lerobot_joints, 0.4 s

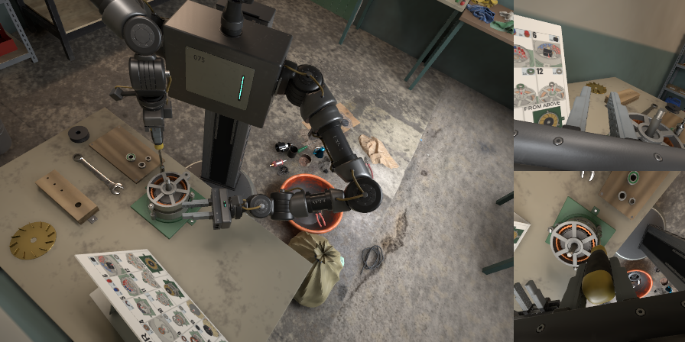R joints 144 13 -117 129 -45 33 90, 363 -92 296, -1 1 -100, -89 -46 0, 29. L joints 72 47 -110 120 27 -3 -117, 510 57 196, 43 -90 1, -90 -43 0, 24. Torso joints 725. Base. Camera 858 215 973, -58 -1 -81, -27 95 18
{"right_j1.pos": 144.4, "right_j2.pos": 12.6, "right_j3.pos": -117.2, "right_j4.pos": 129.0, "right_j5.pos": -44.6, "right_j6.pos": 33.3, "right_j7.pos": 90.0, "right_grip.pos": 26, "left_j1.pos": 71.6, "left_j2.pos": 47.4, "left_j3.pos": -110.3, "left_j4.pos": 119.7, "left_j5.pos": 26.5, "left_j6.pos": -3.2, "left_j7.pos": -117.3, "left_grip.pos": 22, "t1.pos": 725.3, "forward.pos": 0.0, "left.pos": 0.0, "turn_left.pos": 0.0}

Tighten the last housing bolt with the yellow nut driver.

{"right_j1.pos": 144.1, "right_j2.pos": 12.5, "right_j3.pos": -116.0, "right_j4.pos": 129.4, "right_j5.pos": -46.3, "right_j6.pos": 32.6, "right_j7.pos": 145.3, "right_grip.pos": 0, "left_j1.pos": 71.7, "left_j2.pos": 47.4, "left_j3.pos": -110.2, "left_j4.pos": 119.7, "left_j5.pos": 26.5, "left_j6.pos": -3.3, "left_j7.pos": -117.3, "left_grip.pos": 22, "t1.pos": 725.0, "forward.pos": 0.1, "left.pos": 0.0, "turn_left.pos": 0.0}
